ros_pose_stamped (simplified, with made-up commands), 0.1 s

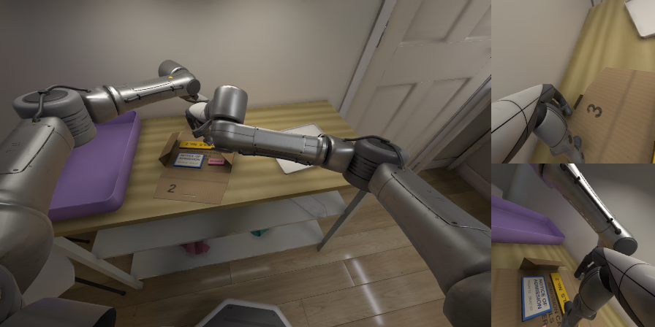R 612 221 104, 16 18 -97, 64 73 24, 32, tips 14 18 123, 16 84 125, 7 47 81, -11 43 72. L 792 276 9, -19 10 -98, -86 46 22, 27, tips 15 -20 122, 17 -80 123, 6 -47 80, -11 -44 72. Base. Head 7 48. Camera 134 11 529, 66 8 -75, 12 -99 0
right_pose: {position: {x: 0.6123, y: 0.2205, z: 0.1037}, orientation: {x: 0.349, y: 0.929, z: 0.111, w: 0.043}}
right_gripper: {position: 0.0317}
right_thumb: {thumb_x: 0.0142, thumb_y: 0.0177, thumb_z: 0.1233}
right_index: {index_x: 0.0162, index_y: 0.0843, index_z: 0.1249}
right_middle: {middle_x: 0.0066, middle_y: 0.0470, middle_z: 0.0807}
right_ring: {ring_x: -0.0107, ring_y: 0.0434, ring_z: 0.0717}
left_pose: {position: {x: 0.7925, y: 0.2759, z: 0.0094}, orientation: {x: 0.510, y: -0.853, z: -0.095, w: 0.057}}
left_gripper: {position: 0.0272}
left_thumb: {thumb_x: 0.0146, thumb_y: -0.0197, thumb_z: 0.1219}
left_index: {index_x: 0.0167, index_y: -0.0796, index_z: 0.1230}
left_middle: {middle_x: 0.0065, middle_y: -0.0467, middle_z: 0.0802}
left_ring: {ring_x: -0.0107, ring_y: -0.0436, ring_z: 0.0715}
base: {forward: 0.0000, left: 0.0000, turn_left: 0.000}
head: {pan: 0.121, tilt: 0.841}

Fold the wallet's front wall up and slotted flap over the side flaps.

right_pose: {position: {x: 0.6315, y: 0.2209, z: 0.0795}, orientation: {x: 0.333, y: 0.935, z: 0.115, w: 0.039}}
right_gripper: {position: 0.0312}
right_thumb: {thumb_x: 0.0139, thumb_y: 0.0177, thumb_z: 0.1234}
right_index: {index_x: 0.0158, index_y: 0.0848, index_z: 0.1248}
right_middle: {middle_x: 0.0066, middle_y: 0.0462, middle_z: 0.0801}
right_ring: {ring_x: -0.0107, ring_y: 0.0431, ring_z: 0.0716}
left_pose: {position: {x: 0.7927, y: 0.2758, z: 0.0085}, orientation: {x: 0.510, y: -0.853, z: -0.096, w: 0.058}}
left_gripper: {position: 0.0282}
left_thumb: {thumb_x: 0.0148, thumb_y: -0.0189, thumb_z: 0.1227}
left_index: {index_x: 0.0160, index_y: -0.0822, index_z: 0.1237}
left_middle: {middle_x: 0.0064, middle_y: -0.0469, middle_z: 0.0806}
left_ring: {ring_x: -0.0107, ring_y: -0.0437, ring_z: 0.0718}
base: {forward: 0.0001, left: 0.0000, turn_left: 0.000}
head: {pan: 0.119, tilt: 0.840}
